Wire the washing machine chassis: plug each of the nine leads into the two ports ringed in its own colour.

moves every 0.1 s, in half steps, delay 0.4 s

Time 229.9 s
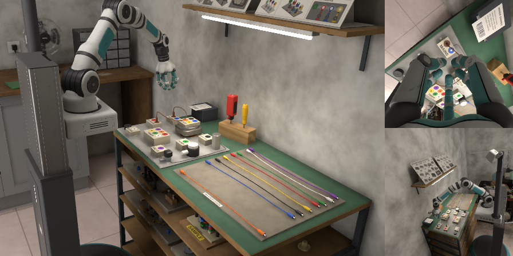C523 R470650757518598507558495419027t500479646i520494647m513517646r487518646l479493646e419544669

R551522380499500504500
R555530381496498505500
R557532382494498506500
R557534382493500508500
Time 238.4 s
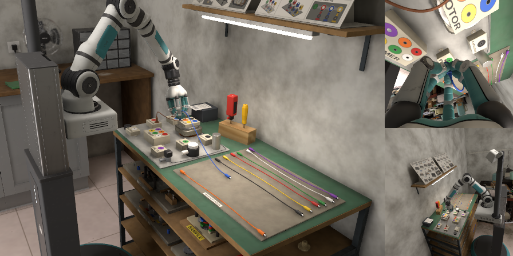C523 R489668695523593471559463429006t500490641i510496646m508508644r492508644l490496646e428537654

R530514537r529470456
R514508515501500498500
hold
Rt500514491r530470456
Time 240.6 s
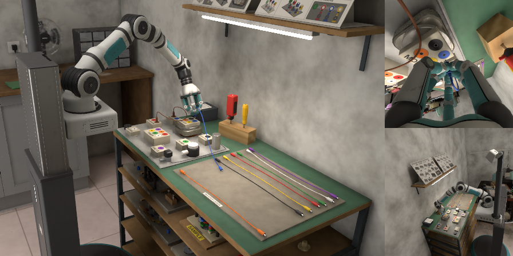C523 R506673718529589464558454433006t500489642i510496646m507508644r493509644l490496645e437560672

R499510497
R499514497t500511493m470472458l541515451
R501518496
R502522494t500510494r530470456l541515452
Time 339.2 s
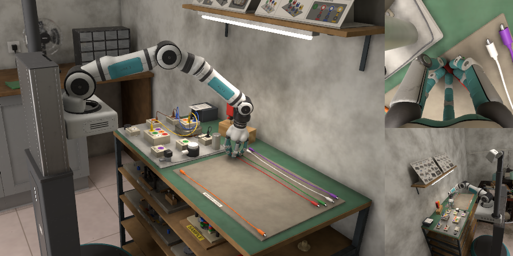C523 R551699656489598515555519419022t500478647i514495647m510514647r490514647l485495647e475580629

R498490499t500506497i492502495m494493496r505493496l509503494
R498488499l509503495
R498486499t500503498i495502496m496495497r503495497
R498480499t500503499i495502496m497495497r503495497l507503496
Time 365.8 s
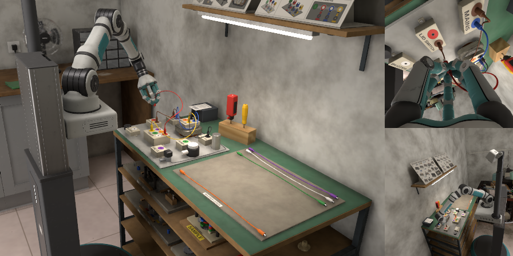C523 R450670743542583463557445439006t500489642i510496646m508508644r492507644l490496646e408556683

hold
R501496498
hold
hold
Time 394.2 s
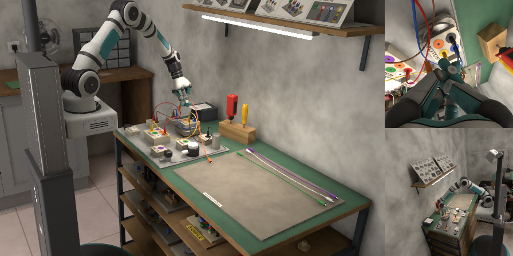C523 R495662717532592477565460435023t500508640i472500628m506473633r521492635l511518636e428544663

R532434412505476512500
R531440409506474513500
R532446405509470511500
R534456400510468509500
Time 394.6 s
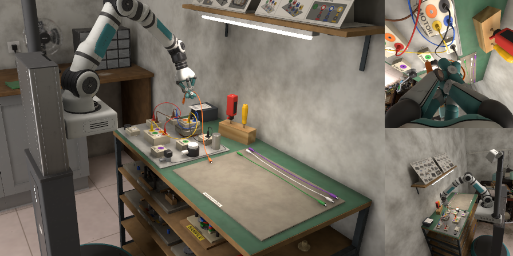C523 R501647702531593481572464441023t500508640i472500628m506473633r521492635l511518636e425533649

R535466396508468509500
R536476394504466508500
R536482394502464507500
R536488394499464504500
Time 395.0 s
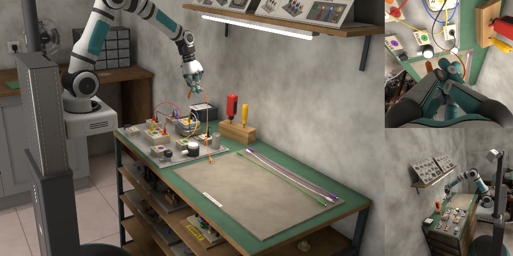C523 R508634683526596492585473455023t500508640i472500628m506473633r521492635l511518636e421525634

R534494393496462501500
R532500393494462500500
R532504393490462499500
R534510393487462500500
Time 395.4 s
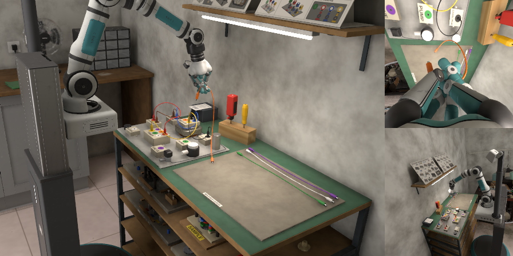C523 R516629662521598502595480476023t500508640i472500628m506473633r521492634l511518636e419523624

R533518395485462501500
R531524396485462501500
R528528398485462501500
R528532400484462503500
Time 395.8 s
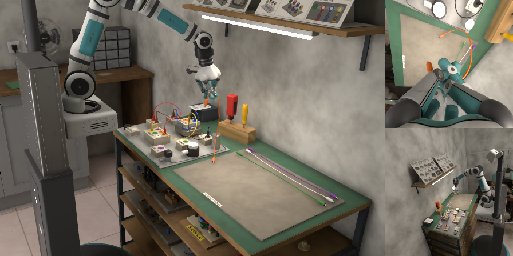C523 R523629639519598504598480504023t500508640i472500628m506473633r521492634l511518636e421523618

R527538402482462505500
R527542403482462505500
R527544403482462505500
R528546406481464507500
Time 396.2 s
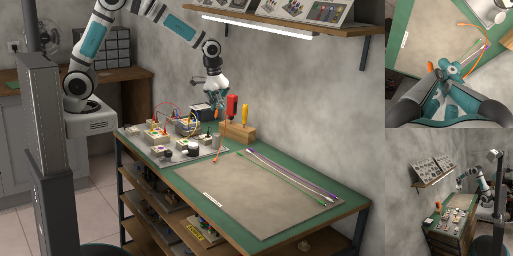C523 R530634617518598499593484532023t500508640i472500628m506473633r521492634l511518636e429525613

R529546409483466507500
R529550409483466507500
R529552409483468507500
R528554412483468507500
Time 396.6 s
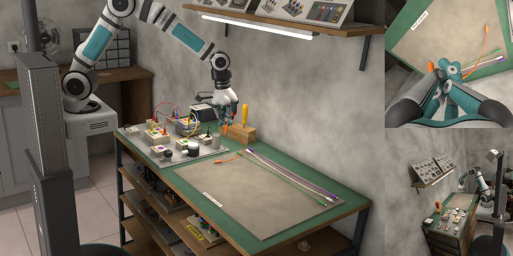C523 R536643596515599491581493559023t500508640i472500628m506473633r521492634l511518636e439531608

R529556415485470508500
R529558415487472508500
R529562417487474508500
R528564419489476507500
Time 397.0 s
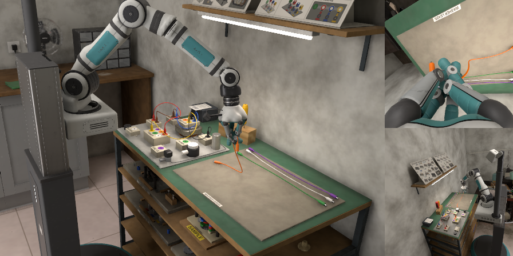C523 R543654576512598483564505577023t500508640i472500628m506473633r521492634l511518636e450539602

R527566421489476507500
R526570424492478506500
R525574428494482505500
R523578436497488503500
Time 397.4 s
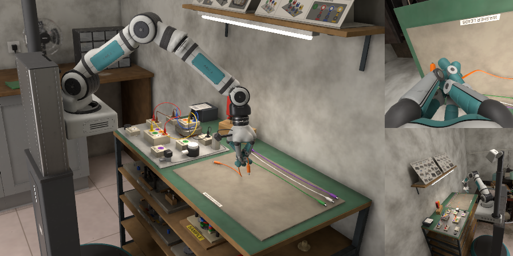C523 R550667558510597476545517588023t500508640i472500628m506473633r521492634l511518636e460552594

R520578443
R514568456
R507552471499500497500
R502528486
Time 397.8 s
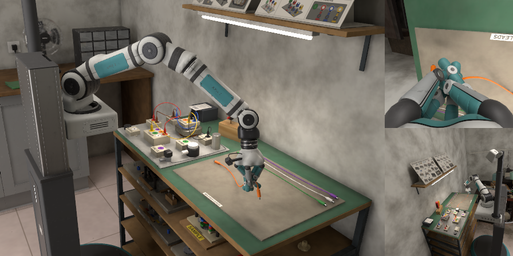C523 R556682541508596473530524593023t500508640i472500628m506473633r521492634l511518636e468569586

hold
hold
hold
hold
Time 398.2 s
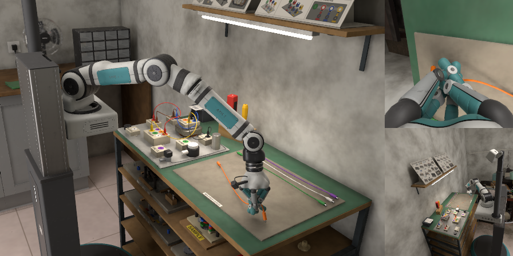C523 R559697531508596473527524593023t500508640i472500628m506473633r521492634l511518636e472585580

hold
hold
R497496503
hold
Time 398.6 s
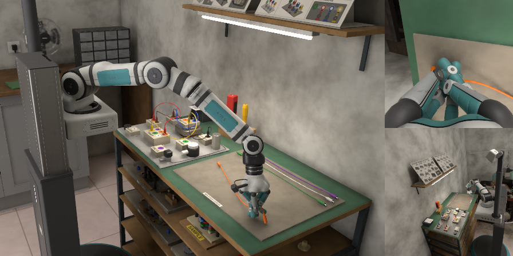C523 R559699531508596472527525593023t500508640i472500628m506473633r521492634l511518636e472586580

hold
R497498501
hold
hold
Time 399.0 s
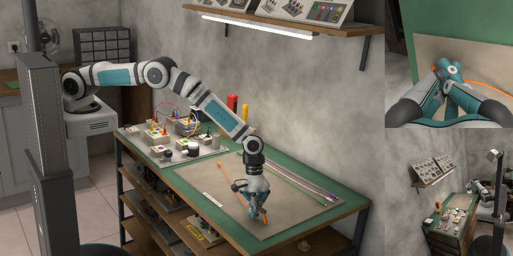C523 R559699531509596472527525593023t500508640i472500628m506473633r521492634l511518636e472586580

hold
hold
hold
hold
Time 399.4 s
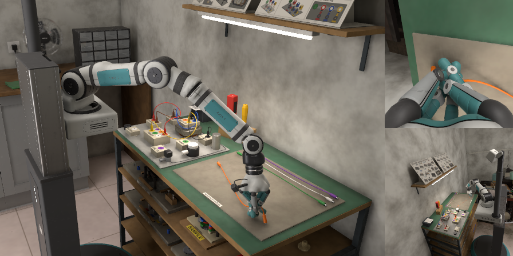C523 R559699531509596472527525593023t500508640i472500628m506473633r521492634l511518636e472586580

hold
Ri487510481m470488470r508473469l534491467
Rt500510490i496506493m473497482r503481481l525491479
Rt500488502i521500511m487513500r488500501l501486499
Rt500468506i548489518m506534511r470524511l472481509
Rt500466508i556490522m514546514r465532513l461476512
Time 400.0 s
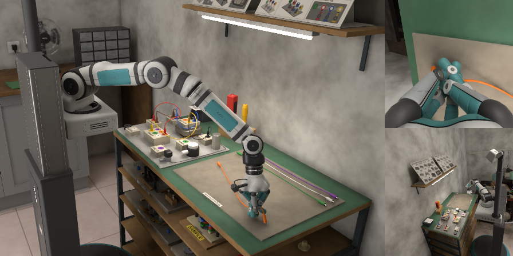C523 R559699531509596472527525593023t500508640i472500628m506473633r521492634l511518636e472586580

Rt500471508i556492521m514550513r464531511l464474509
Rt500486502i538495512m508530506r479521506l480485503
Ri516499503m501514502r489507502l492492501
Ri505500501m498505501r496501501l499496501
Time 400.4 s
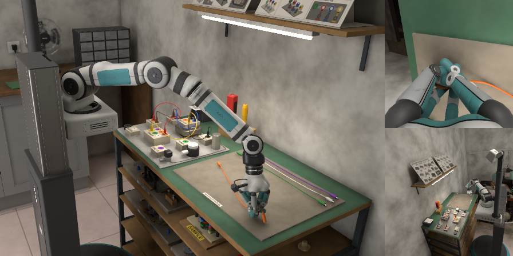C523 R559699531509596472527525593010t500497640i479495627m511481635r513500637l497516640e472586580

hold
Rt500499500m498503501r500499500
Rm499503501r500499500
hold
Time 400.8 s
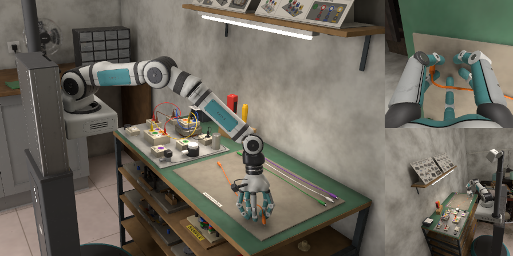C523 R559699531509596472527525593040t500473646i527490646m519520646r485525646l471494646e472586580

R497494501m500504501
R497490501
R498484499m501502501
R498480499m501499500
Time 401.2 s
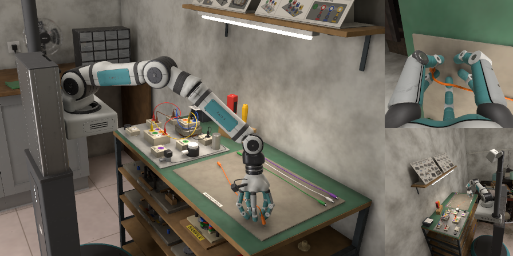C523 R559699531509596472527525593041t500472646i528491646m516522646r483524646l472491647e472586580

hold
R496494501
hold
Rm500499500
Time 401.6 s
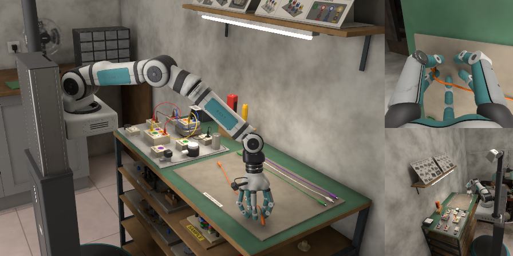C523 R559697531509596472527525593043t500471646i528491646m517525647r483523646l472491647e472585580

hold
R500492500
R502484501
R503474499
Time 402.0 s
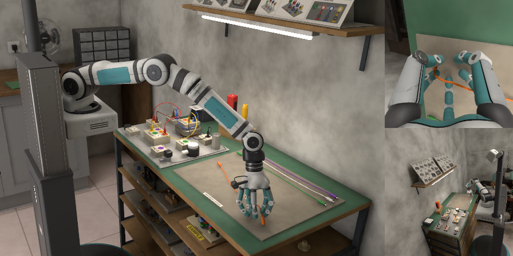C523 R559696531509596472527525593042t500471646i528491646m517524647r483523646l472491647e472584580

R503462499
R503450499
R500442500
R495446517501506498500
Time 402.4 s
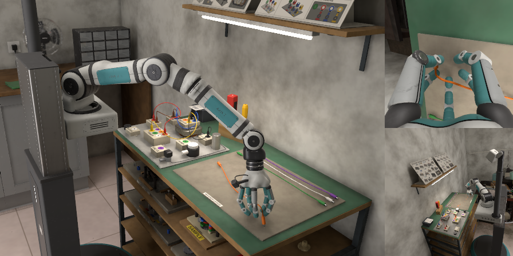C523 R560694531508596472527525593042t500471646i528491646m517524647r483523646l472491647e472583580

R482464555506520495500
R473478590511538493500
R470482608516558488500
R469484610519572487500
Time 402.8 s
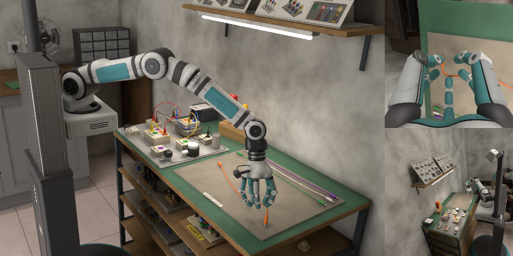C523 R560684531509596472528525593042t500471646i528491646m517524647r483523646l472491647e470578581

R470486602520578490500
R472490594519578492500
R474494588519578493500
R475496584519580493500
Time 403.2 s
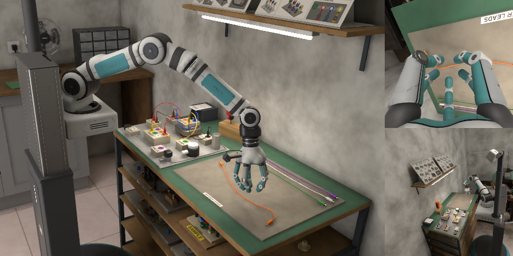C523 R555679550507597478558514580042t500471646i528491646m517524647r483523646l472491647e468567588

R476498581518580495500
R475500580517580499500
R476502581516580501500
R476506581516580503500
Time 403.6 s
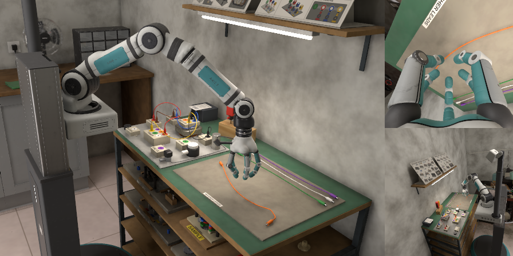C523 R551678568504599487590502543042t500471646i528491646m517524647r483523646l472491647e465559595

R476510583515580505500
R475512584515580507500
R474516588514580509500
R473520592512578510500
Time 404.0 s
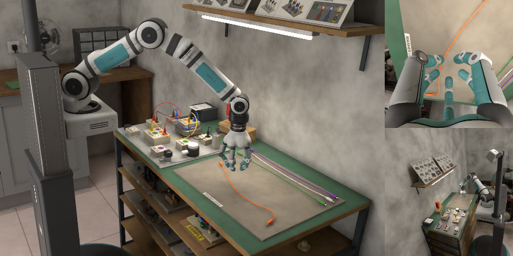C523 R545679588501600499598499478042t500471646i528491646m517524647r483523646l472491647e464555600

R470524602511578512500
R469524604511570512500
R473522592510550509500
R478516569506530506500
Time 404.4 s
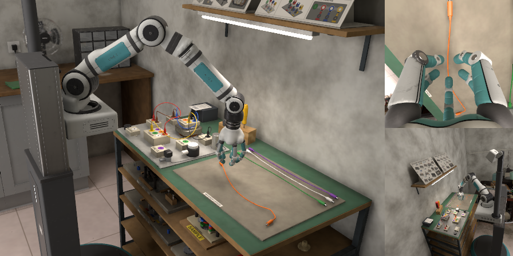C523 R540682606497600509569508428042t500471646i528491646m517524647r483523646l473491647e464554605

R489506534503514503500
hold
R499498497
hold
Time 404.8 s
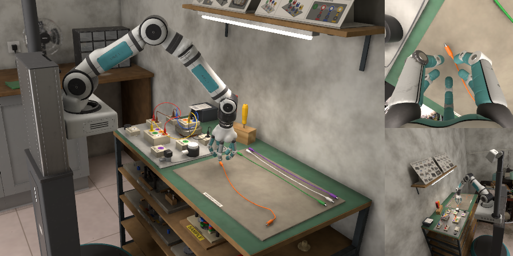C523 R535687627495598517531518406042t500471646i528491646m517524647r483523646l473491647e464554613

hold
hold
R499498497
hold
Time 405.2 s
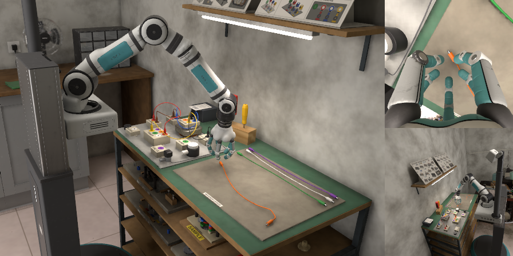C523 R534688630495598518527519405042t500471646i528491646m517524647r483523646l473491647e464555615

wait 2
Rt500502500i498501500m498497500r501498500l503501500
Rt500504500i496502500m497496500r503496500l505501500
Rm497496500
Rt500504500i496502500m497496500r503496500l505502500
Rt500504500i496501500r502497500
Rt500505498i492502497m495493496r505493497l508503496
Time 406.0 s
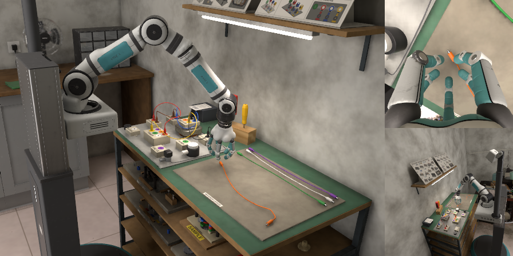C523 R534688629495598518527519406041t500472646i528491646m517523647r483523646l473491647e464555615

Rt500500501i499500500m499499500r500499500l501500500
Rt500501500i499500499m499498499r501499499l502500499
Rt500507497i490503495m494491495r506492495l510503495
Rt500501500i500500501m501501501r499501501l498499501
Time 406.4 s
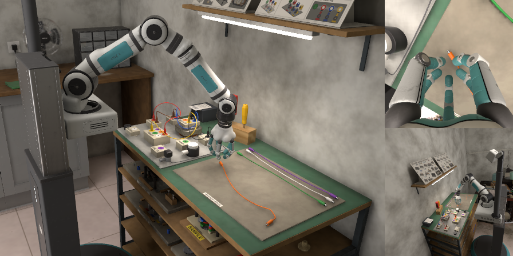C523 R534688629495598518527519406030t500477646i523493647m514519647r486519647l478493647e464555615

Rl497499502
Rt500496502
hold
hold
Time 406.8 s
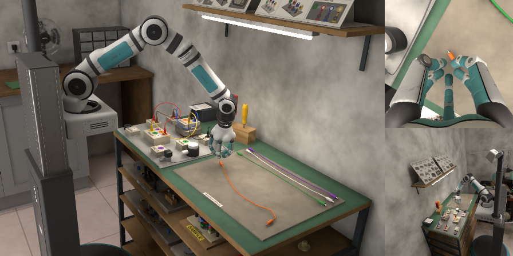C523 R534688629495598518527519406017t500482645i516495644m509512644r490513644l485495643e464555615

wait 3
R508520501498504499500
R514540502498508499500
R512544502
R504534501500502500500
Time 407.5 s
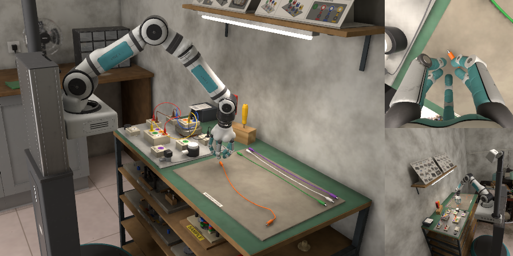C523 R534688629495598518527519406027t500479646i520493646m513517647r487517646l480493647e464555615

R498524499
R496518499
R498510499
R497504501
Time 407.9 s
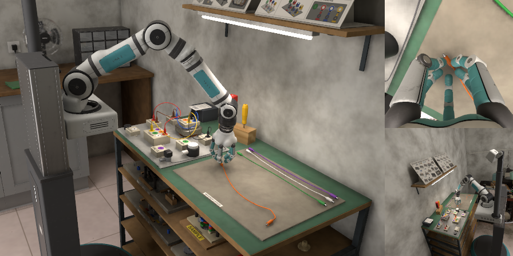C523 R536695630495598517524518405027t500479646i520493646m513517647r487517646l480493647e468560615

R497502503
R496502505t500499501
R496502507
R496504507
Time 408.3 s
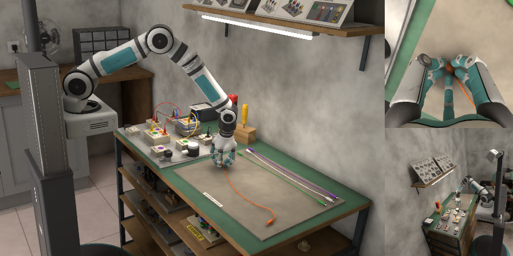C523 R536699630495598517524518404026t500479646i520493646m513517647r487517646l480493647e469563615

Rt500497502
R497502503t500496502
hold
Rt500496502
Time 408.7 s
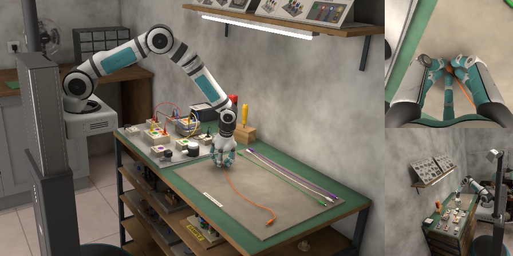C523 R536699631496598517524518405025t500481645i520493646m513517647r487517646l480493647e469563616

hold
Ri499500500m499499500r501500500l501500500
Rt500499500i496501500m497496500r503497500l504502500
R497500503i496502500r503496500l505502500
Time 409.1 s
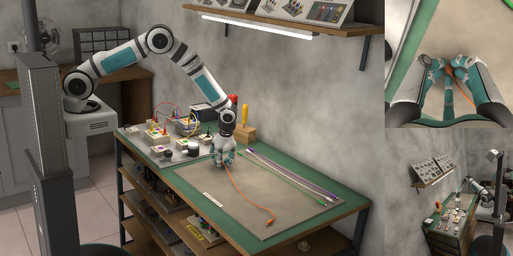C523 R536699631496598517524518405026t500479646i520493646m513517647r487517646l480493647e469563616

R496500505i496502500m496496500r503496500l505502500
R496500507i495502500m496496500r503496500l505502500
Ri495501500m496495500r503496500l505502500
R497498503i495501500m500499500r500499500l505502500
R497496501i495502500m500500499l502500500
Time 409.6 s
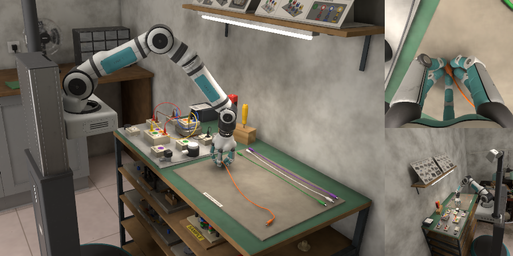C523 R536699631496598518524518405023t500479646i518494647m511514647r489515647l483495647e469563616

Ri498501499m499499498r501499499l502500499
R498494499t500511495i484505490m488484489r511485490l518505489
R498490499t500523486i469510473m478470473r521471474l534510472
R498486499t500524485i467511471m478470471r521471472l536511469
